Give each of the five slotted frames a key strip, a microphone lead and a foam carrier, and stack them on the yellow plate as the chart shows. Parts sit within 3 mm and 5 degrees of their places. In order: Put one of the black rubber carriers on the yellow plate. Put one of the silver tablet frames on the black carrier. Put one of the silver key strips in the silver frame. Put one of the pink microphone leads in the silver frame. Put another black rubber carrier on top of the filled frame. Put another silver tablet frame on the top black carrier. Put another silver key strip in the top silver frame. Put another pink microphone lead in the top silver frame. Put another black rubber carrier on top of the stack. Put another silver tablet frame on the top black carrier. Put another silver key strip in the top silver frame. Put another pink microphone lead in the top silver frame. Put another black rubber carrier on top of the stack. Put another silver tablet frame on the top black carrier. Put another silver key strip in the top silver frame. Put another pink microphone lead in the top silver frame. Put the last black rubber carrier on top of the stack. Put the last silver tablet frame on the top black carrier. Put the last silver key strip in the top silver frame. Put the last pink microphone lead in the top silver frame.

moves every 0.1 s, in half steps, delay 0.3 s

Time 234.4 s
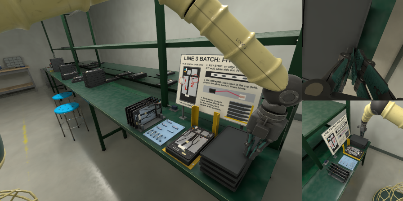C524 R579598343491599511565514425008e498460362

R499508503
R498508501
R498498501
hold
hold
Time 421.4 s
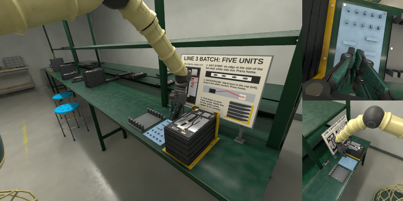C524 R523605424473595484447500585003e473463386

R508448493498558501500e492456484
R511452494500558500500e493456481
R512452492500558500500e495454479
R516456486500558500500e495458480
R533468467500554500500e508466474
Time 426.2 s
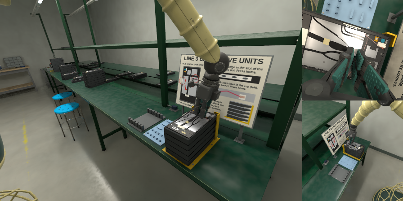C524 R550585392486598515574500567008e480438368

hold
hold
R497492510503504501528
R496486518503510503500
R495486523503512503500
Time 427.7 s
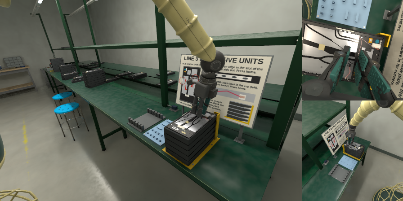C524 R549584396488598516579500561011e477438371

hold
hold
R500502500
R498504501
R498506501
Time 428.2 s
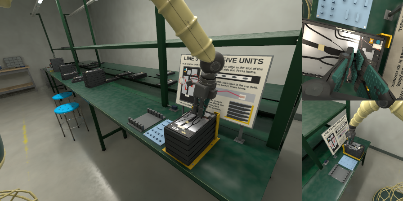C524 R549585396488598516579500562008e477438371

R500508500
R500508500
R500500500
hold
R500500500
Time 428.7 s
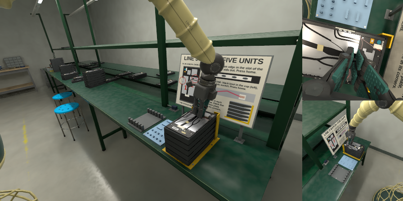C524 R549586396488598516579500562008e478439371

hold
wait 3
R498502501500500500503
R498502501500500500503
R498502501500500500503
R500502500500500500496
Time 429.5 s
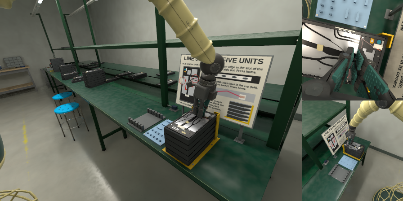C524 R549586396488598516579500562008e478439371

hold
hold
hold
hold
R500498500500500500497
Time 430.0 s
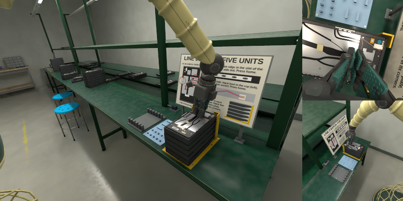C524 R549586396488598516579500562004e478439371

R500498500500498500500
R497496499500488500500
R497498497500480500500
R497500497500486500500
hold
hold
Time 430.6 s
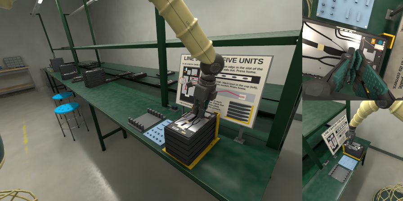C524 R549586396487598515576500564003e478439371

hold
R500500500500500500503
hold
R500498500
R501492502
R501490497499500498500
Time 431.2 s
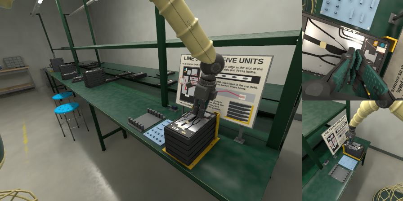C524 R548586395486598514572500569005e479439370

R504490488499502496500
R507496483497504497500
R509504482497504497500
R505508485
hold
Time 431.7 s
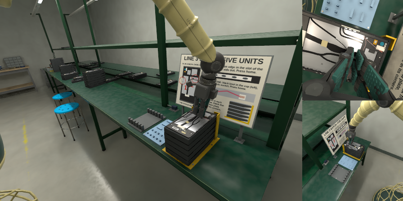C524 R549585394488598514573500569008e478438370

hold
hold
hold
hold
R500502500
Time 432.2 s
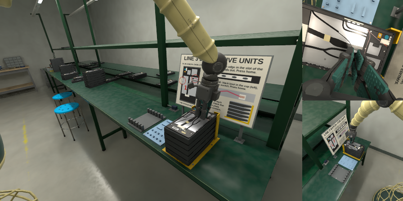C524 R550585391489599512574500567008e478438370

hold
R500506500
R499508498
R497510499
R498510501
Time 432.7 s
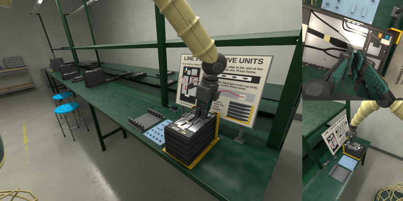C524 R550586391489599512574500567008e478438370

R498512501
R498516501498500501500
R500500500500500500500
hold
hold
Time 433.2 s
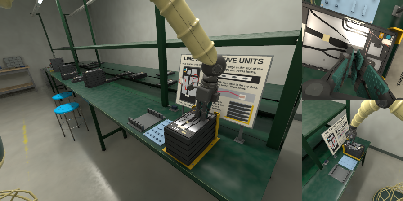C524 R550587391490599512574499567007e479440370

hold
hold
hold
R498480501499500503500
R496456499499500503540
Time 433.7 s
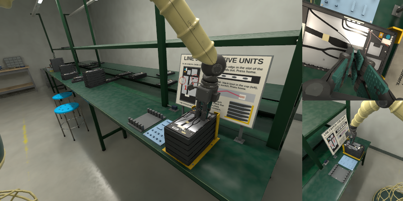C524 R551587391490599512574499567008e479439370

R488432491500500500540
R476422481500500500540
R463422466500500500540
R451432456498500501540e451432481
R447440453498500501540e450434479
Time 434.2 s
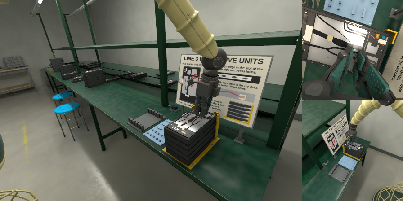C524 R550581391489599512574500567013e476433369

R448446455500500500537e454440478
R458458464e465454478
R472470474
R486486486
hold
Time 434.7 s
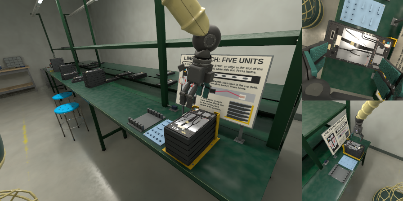C524 R538561380490599512574499567110e464415362

R498500501
hold
hold
hold
hold
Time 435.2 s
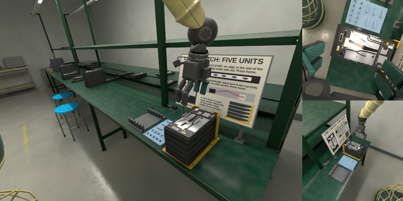C524 R534558376490599512574499567112e460410360

hold
hold
hold
hold
hold
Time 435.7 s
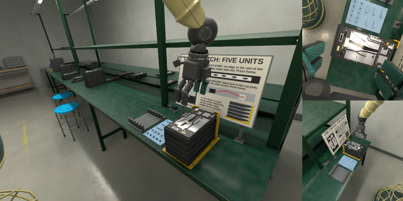C524 R534557376490599512574499567112e460411360

hold
hold
hold
hold
hold
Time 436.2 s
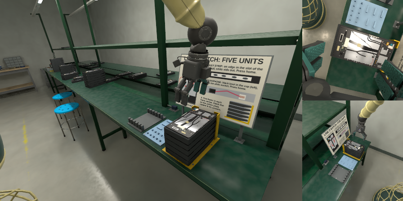C524 R534557376490599512574499567112e460411360

done
